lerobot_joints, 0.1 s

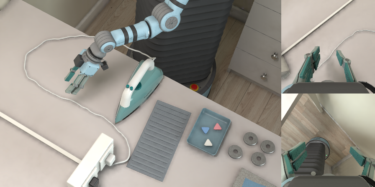R joints 34 0 81 0 -115 0, 454 -212 150, 0 0 -100, 0 -100 0, 120. L joints 31 22 60 16 -54 -8, 577 404 117, 60 14 -78, 7 -99 -12, 51. Torso joints 415. Camera 620 1330 1623, -17 -48 -86, -97 24 5
{"right_j1.pos": 33.6, "right_j2.pos": -0.1, "right_j3.pos": 81.4, "right_j4.pos": -0.1, "right_j5.pos": -114.9, "right_j6.pos": 0.0, "right_grip.pos": 100, "left_j1.pos": 30.6, "left_j2.pos": 21.5, "left_j3.pos": 60.4, "left_j4.pos": 16.5, "left_j5.pos": -54.5, "left_j6.pos": -8.0, "left_grip.pos": 42, "t1.pos": 415.5}

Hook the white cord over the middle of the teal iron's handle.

{"right_j1.pos": 33.6, "right_j2.pos": 0.0, "right_j3.pos": 81.4, "right_j4.pos": 0.0, "right_j5.pos": -115.0, "right_j6.pos": 0.0, "right_grip.pos": 100, "left_j1.pos": 32.8, "left_j2.pos": 20.5, "left_j3.pos": 53.5, "left_j4.pos": 18.7, "left_j5.pos": -47.2, "left_j6.pos": -14.6, "left_grip.pos": 42, "t1.pos": 415.5}
